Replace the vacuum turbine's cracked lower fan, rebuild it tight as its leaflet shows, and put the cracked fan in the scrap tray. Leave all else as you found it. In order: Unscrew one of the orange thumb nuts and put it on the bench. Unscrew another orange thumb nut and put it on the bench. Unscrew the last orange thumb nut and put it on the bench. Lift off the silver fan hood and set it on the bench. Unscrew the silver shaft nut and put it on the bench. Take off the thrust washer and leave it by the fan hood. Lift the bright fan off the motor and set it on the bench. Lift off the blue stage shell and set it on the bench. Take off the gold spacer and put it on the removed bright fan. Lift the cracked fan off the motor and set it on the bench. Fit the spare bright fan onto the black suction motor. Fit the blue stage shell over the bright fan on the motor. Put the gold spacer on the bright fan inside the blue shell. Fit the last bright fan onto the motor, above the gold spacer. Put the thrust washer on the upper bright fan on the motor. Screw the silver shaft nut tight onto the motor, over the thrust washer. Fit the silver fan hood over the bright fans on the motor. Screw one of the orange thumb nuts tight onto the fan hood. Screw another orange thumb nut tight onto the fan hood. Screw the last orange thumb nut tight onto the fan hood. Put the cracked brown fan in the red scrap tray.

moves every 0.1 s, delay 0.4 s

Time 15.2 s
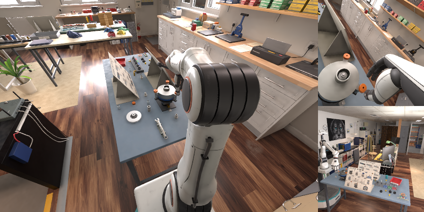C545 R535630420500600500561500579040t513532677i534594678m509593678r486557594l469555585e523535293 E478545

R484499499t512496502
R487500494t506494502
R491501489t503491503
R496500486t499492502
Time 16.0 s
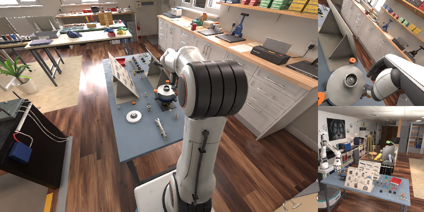C545 R528630422500600500561500579029t528543676i534594678m509593678r486557594l469555585e522535293 E478545

R516500499t490502499
R515499505t493507499
R511498511t496510498
R506498514t500511498
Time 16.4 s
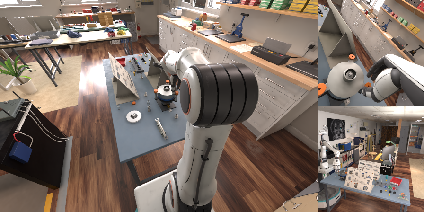C545 R531630417500600500561500579039t526533678i534594678m509593678r486557594l469555585e523534290 E478545

R500499514t504512498
R495498514t508511499
R489499510t511507500
R485499506t512501501
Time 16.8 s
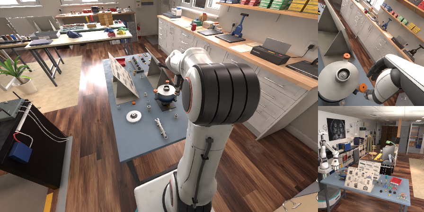C545 R535630420500600499561500579040t513532677i534594678m509593678r486557594l469555585e523535293 E478545

R484499500t511496502
R487499494t506493502
R491500489t503490502
R496501486t500490502
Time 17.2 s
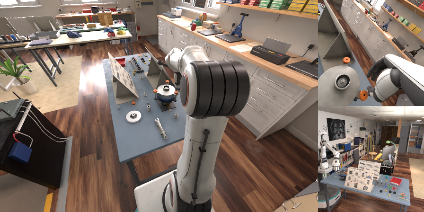C545 R533630424500600500561500579023t518549674i534594678m509593678r486557594l469555585e522536297 E478545

R501500485t497492501
R504499486t494492501
R501499486t492493501
R496500487t491497500
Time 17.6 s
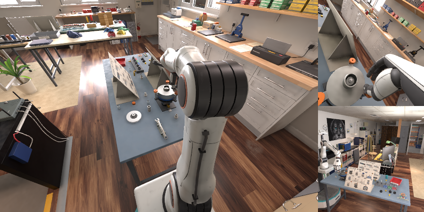C545 R528630422500600500561500579028t528544676i534594678m509593678r486557594l469555585e522535294 E478545

R496499492t495501500
R499499497t499503500
Rt501504500
hold
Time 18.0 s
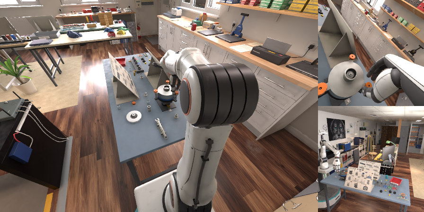C545 R528630416500600500561500579037t523536677i534594678m509593678r486557594l469555585e522534289 E478545

R500499499500503500500
R500499499500519500500
R500500499500537500500
R499501500500545500500
